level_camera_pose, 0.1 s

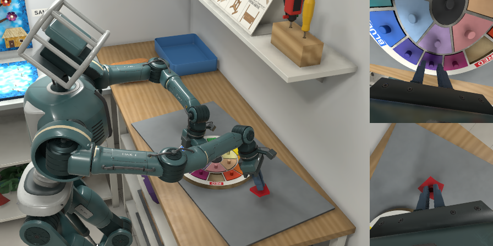R 275 1101 1286, 35 93 -13, -34 -1 -94, 11. L 34 1128 1445, -14 99 -8, 48 0 -88, 28. Base. Camera 1179, 1 55 84, 100 -1 0
R569775572535593487466499406011 L508782611486599492548500412028 B500500500

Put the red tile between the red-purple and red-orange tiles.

R566772574531594489485493401000 L508779613486599492548500412068
